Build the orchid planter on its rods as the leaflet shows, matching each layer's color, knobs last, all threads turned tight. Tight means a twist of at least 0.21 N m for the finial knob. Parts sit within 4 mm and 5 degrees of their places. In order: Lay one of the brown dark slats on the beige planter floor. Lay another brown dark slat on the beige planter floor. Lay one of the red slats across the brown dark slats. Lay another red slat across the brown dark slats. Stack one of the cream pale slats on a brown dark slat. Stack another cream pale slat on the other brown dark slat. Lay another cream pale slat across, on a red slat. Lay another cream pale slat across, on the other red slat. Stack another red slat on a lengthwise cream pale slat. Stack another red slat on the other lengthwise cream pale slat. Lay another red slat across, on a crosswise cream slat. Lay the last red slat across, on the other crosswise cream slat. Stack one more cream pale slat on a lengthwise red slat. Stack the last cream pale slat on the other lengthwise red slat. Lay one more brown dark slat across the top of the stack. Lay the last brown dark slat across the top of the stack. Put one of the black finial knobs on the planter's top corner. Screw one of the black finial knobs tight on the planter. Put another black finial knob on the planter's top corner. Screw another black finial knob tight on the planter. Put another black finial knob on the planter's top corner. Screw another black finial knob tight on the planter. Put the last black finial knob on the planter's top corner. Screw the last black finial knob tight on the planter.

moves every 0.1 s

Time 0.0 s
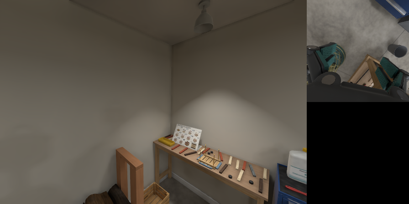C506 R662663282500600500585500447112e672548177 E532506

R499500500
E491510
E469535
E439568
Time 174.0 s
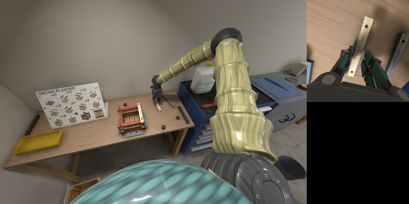C546 R511681431500600500594500534031e581540381 E473546

R499514500
R500511499
R500505499
hold
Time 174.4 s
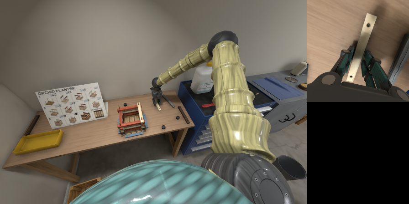C546 R511686430500600500594500534031e580543382 E473546

R499500499
hold
hold
R500500500500500500469
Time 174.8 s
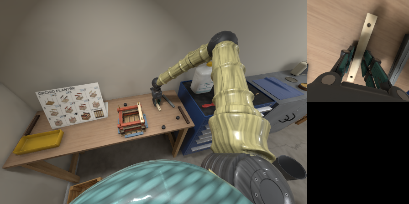C546 R511686430500600500594500534031e580543382 E473546

hold
hold
hold
R499498499
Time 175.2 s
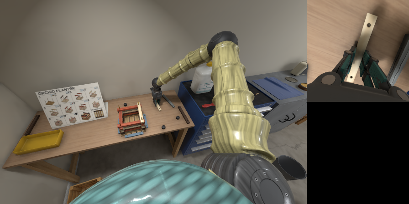C546 R511687431500600500594500534021e580543382 E473546

R499494499
R499487499
R497476497
R493466493e505478493
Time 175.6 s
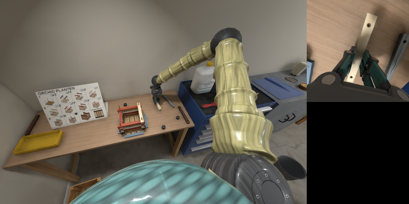C546 R510679430500600500594500534021e581540381 E473546

R484458484500501500500e500470491
R475453476500502500500
R469451471500502500500
R467451469499502499500
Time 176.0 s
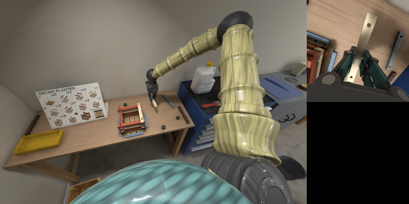C546 R501662421500600501595500533021e581526376 E473546

R464455466499503499500e483467490
R460462463499503500500e478469491
R455472459499502500500e471475494
R453481456499502500500e464477495
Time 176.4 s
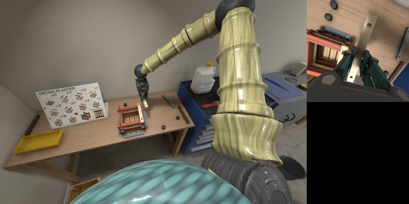C546 R484646406500600500596500529021e571513373 E473546

R452489455500502500500e458482497
R451496453500503500500e454487498
R453500455e453490497
R455500458499502500500e455492496
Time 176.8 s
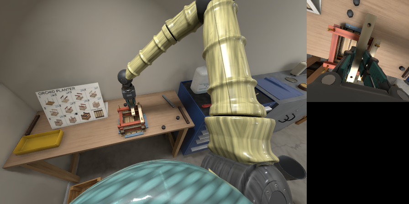C546 R461643384501600501597499526021e552506371 E473546

R461500464499502501500e461494495
R470500471
R480499480500501501500
R488500488
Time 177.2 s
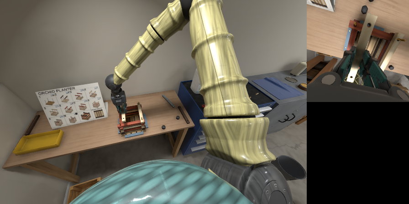C546 R449643374500600501597500524021e537503369 E473546

R494500495
hold
hold
hold
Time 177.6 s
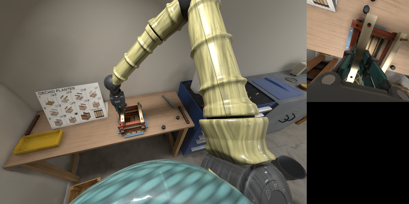C546 R448643373500600500597500523021e536503369 E473546

hold
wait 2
R495500499
R489500498
R486502497
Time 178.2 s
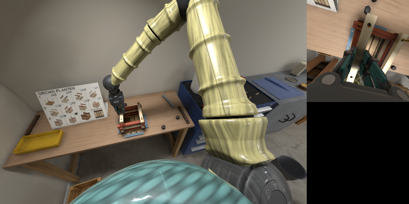C546 R445643372500600500597500523021e534504369 E473546

R487503497
R491504498
R495504499
R498505499
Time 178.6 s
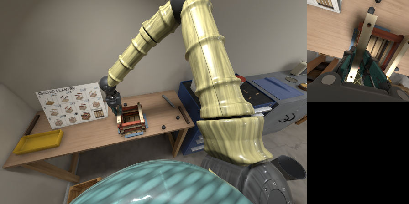C546 R442644372500600500597500523021e530506370 E473546

R499505499e495501500
R499505500e495501500
R500505500e496502501
R500504499499500500500e498503501
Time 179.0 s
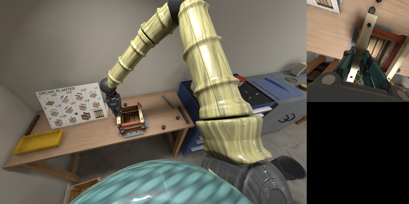C546 R441647372500600501597500523021e528506370 E473546

Re500502501
hold
hold
R500505500
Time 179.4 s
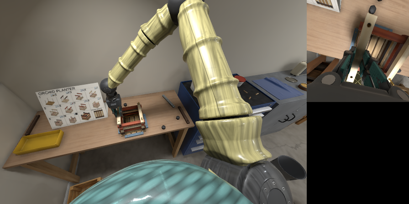C546 R441647372500600500597500523021e528507370 E473546

R500510500
R500516500
R500517500
R500514499
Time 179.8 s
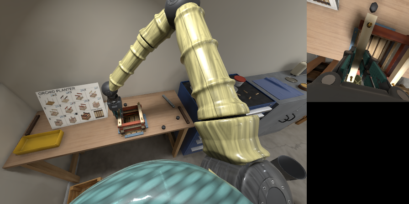C546 R441654372500600500597500523021e526510371 E473546

R500508499
R500504499
R500501500500500500510
hold
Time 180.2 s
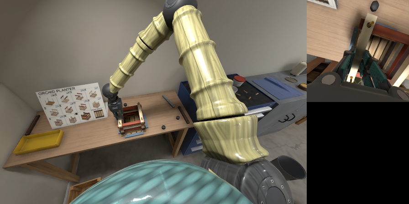C546 R441656372500600500597500523023e524512372 E473546

hold
hold
hold
hold
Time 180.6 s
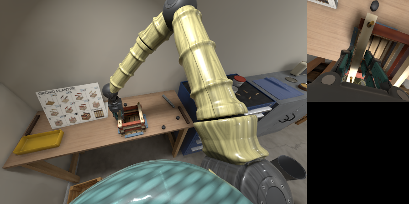C546 R441656372500600500597500523031e524512372 E473546

hold
R499495500
R500489500
R500478499e508486494
R503471500
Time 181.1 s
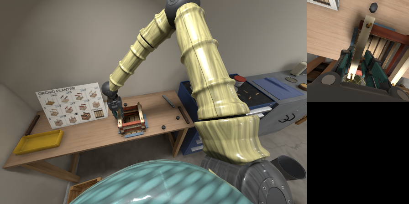C546 R441651372500600500597500523031e527509371 E473546

R518472503
R536479507
R551488512e549489497
R560496513e553492497
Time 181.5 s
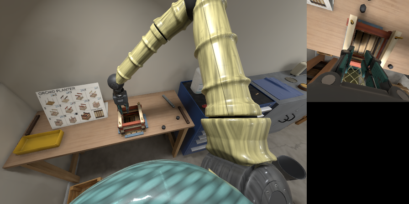C546 R452642374500600500597500523031e543503369 E473546

R561500512
R560500512
R562500513e557500492
R563500514
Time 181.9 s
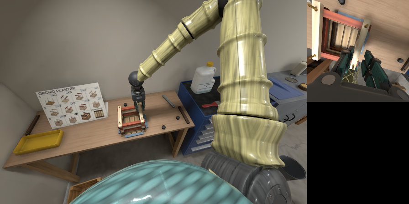C546 R482642380499600500597501523031e569502367 E473546

R561500513
R561501513
R561504513e556508484
R560509513500499499500e551510483
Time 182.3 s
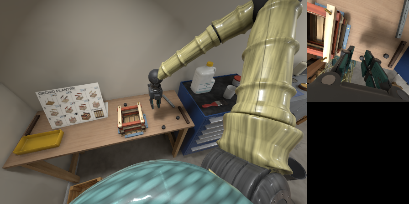C546 R508643385499600500597501523031e595505360 E473546

R559516513
R557522513
R555528512
R552534512
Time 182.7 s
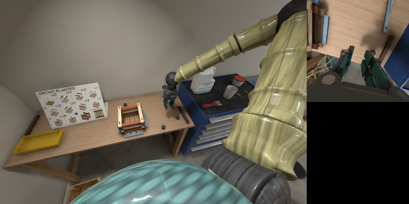C546 R530650390499600499597501524031e616514354 E473546

R550537511
R549538511
R546537510
R544536510
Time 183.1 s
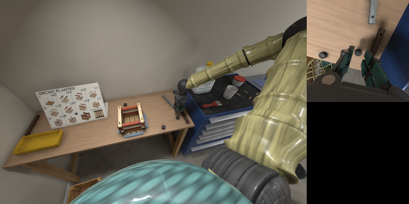C546 R555668395499600499597501524031e628526351 E473546

R536529508501499499500
R529523507
R519515505
R511508502
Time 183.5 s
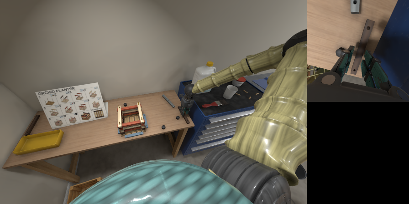C546 R567679397500600499597501525031e634533349 E473546

R505503501
hold
hold
hold
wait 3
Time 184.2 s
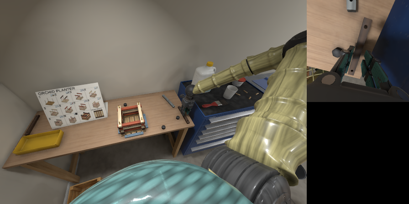C546 R569680398500600500597500525031e634533349 E473546

R499505499
R499511498500499500500
R499514499
R499513500
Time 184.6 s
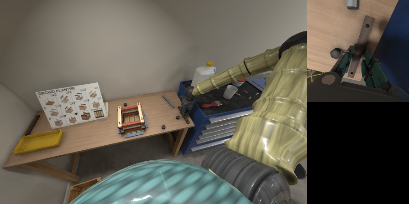C546 R569684397500600500597500526031e633536351 E473546

R499510499
R499505499
R499501500
hold
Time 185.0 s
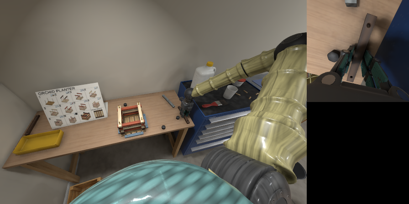C546 R569687397500600500597500526031e632537352 E473546

R500500499
hold
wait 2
R499499500500500500469
hold
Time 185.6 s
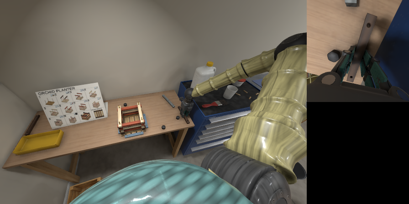C546 R569687397500600500597500526021e632537352 E473546

hold
hold
R499497499
R499492499
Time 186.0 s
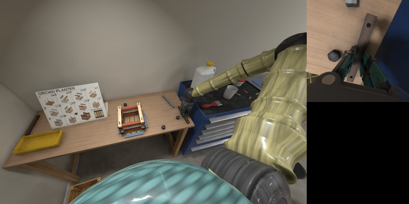C546 R569687397500600500597500526021e632537352 E473546

R497483498
R493473496500502500500
R483466492500507499500
R468462486500515499500
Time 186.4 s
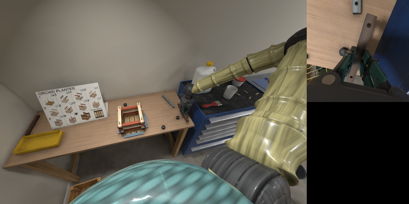C546 R563674395500600500598500518021e633531349 E473546

R458461481500521500500
R453460479500524500500
R452460479499524500500
R452461479499524500500
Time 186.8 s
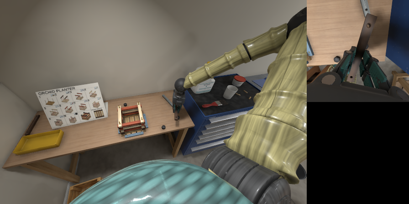C546 R546659388501600501599499487021e623517350 E473546

R450465478499524501500e466469506
R447469477499525501500
R443475475500525500500
R441482474500524500500
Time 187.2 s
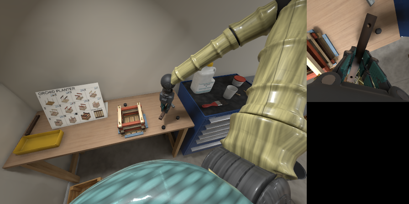C546 R520645377501600501586499449021e605503354 E473546

R440489474500524501500
R440495474499525501500e434481514
R440499474499524501500e429483511
R438500473500524501500
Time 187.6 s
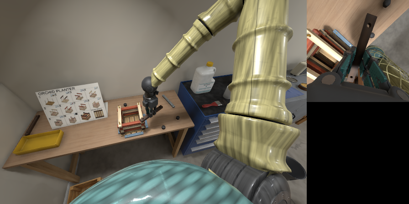C546 R495643366501600500562499421021e575494359 E473546

R439500473500524501500
R442500475500523501500
R449501478500521502500e440492495
R458501482500517502500e450494493
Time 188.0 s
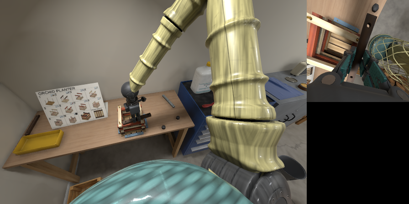C546 R472643356501600500533500406021e545489359 E473546

R468500486500512501500e465497494
R479499491500508501500e478499496
R489500496499505501500e489499498
Re496500500
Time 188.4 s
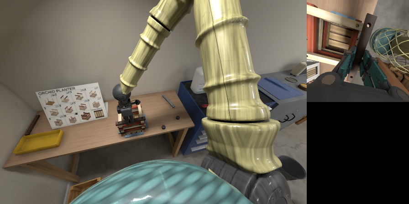C546 R463643353500600500523500403021e534488357 E473546

hold
hold
hold
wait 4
R498500504
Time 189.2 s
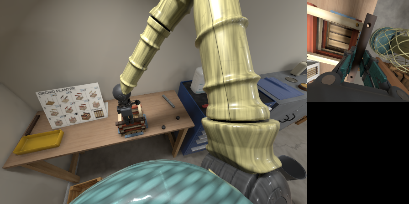C546 R463643353500600499523499403021e534488357 E473546

R496500509
R496501512
R496502512501499500500
R497503509
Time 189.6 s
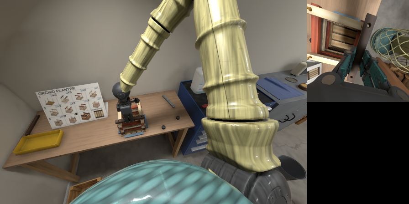C546 R462643357500600500523500403021e535490359 E473546

R498504505
R499504502
R499505501
R500506500
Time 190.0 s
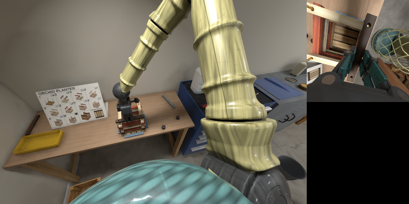C546 R462645359500600500523500403021e533492360 E473546

R500506499
R500504499
hold
hold
hold
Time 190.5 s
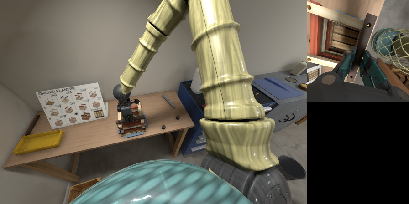C546 R462647359500600500523500403021e532493361 E473546

R500505500
R500509499
R500510500
R499508500
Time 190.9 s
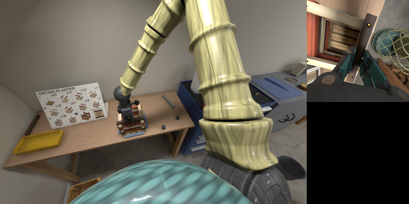C546 R462650359500600500523500403021e530494362 E473546

R500505499
R500502499500500500510
hold
hold
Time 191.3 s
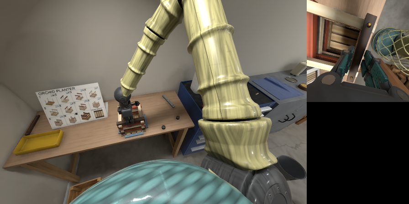C546 R462652359500600500523500403030e529495362 E473546

hold
hold
hold
R500495500
R499490500
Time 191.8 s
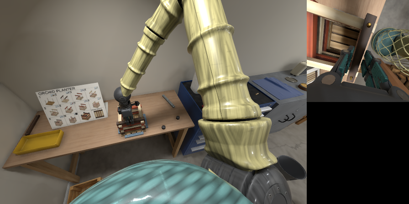C546 R462652359500600500524500403031e530495362 E473546

R499481500
R497476503500499500500
R486481513500492500500
R475491523500484500500e505516512
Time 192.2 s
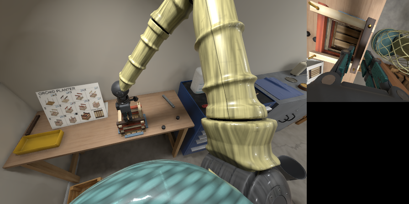C546 R460643360500600500526500403031e536493362 E473546

R467498531499478500500e499525518
R464500533500474500500e496529520
R464501533500473500500e492530519
R465501532500473500500e489529516
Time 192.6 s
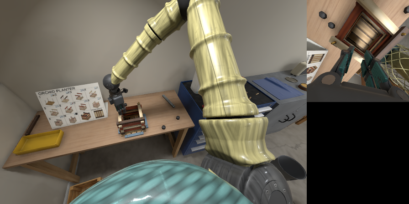C546 R445642375501600500560499420031e534505370 E473546

R467500531500475501500e489527514
R469501529501477501500
R475500523501481501500
R480500517501485501500
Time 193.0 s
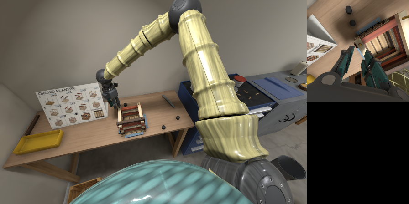C546 R432642387500600499584499445031e530516375 E473546

R486500512501490501500
R492500507501494500500
R496500503
hold
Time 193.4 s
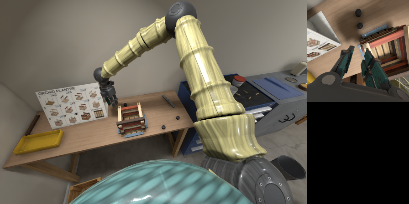C546 R428642391500600500589500454031e527519376 E473546

hold
hold
hold
B503500506
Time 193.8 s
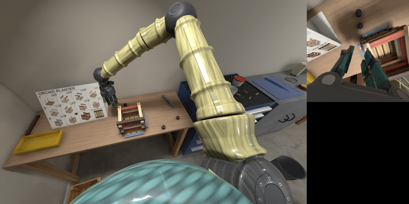C546 R428642391500600500589500454031e527519376 E473546

B509500518
B516500530
R496502501 B522501542
B528501553
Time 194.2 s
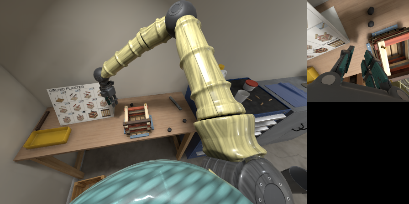C546 R428642391500600500589500454031e527519376 E473546

B532502560
R499500499500499500500 B536502568
B539503573
R498500500 B541503577
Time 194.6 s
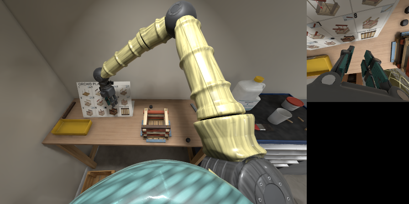C546 R428642391500600500589500455031e521519379 E473546

B542503577
B541503574
B539503572
B536502567
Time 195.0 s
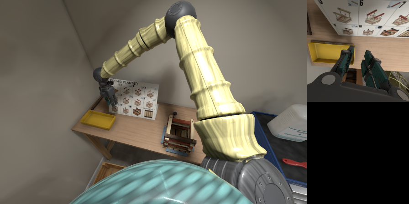C546 R428642391500600500589500455031e527519376 E473546

R500500499 B532502558
B527502550
B521501539
R502499499 B514501526
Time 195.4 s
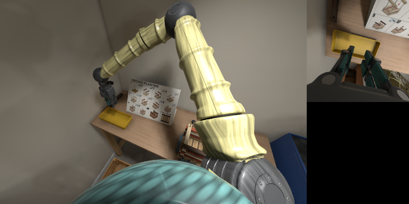C546 R428642391500600500589500455031e525519377 E473546

R503498499 B508501515
R503498500500501500500
R502499500
hold
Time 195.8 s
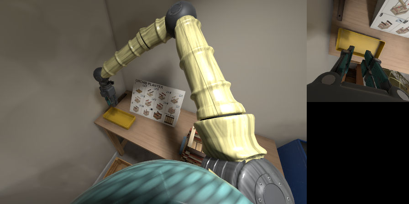C546 R428642391500600500589500454031e527519376 E473546

hold
hold
R499502503 B500500500
R498505508
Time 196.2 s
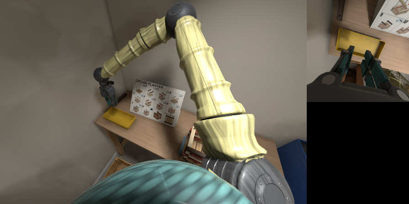C546 R428642392500600500589500454031e527520377 E473546

R496511516500500501500
R494516523
R493522531501499501500
R491526539501499502500
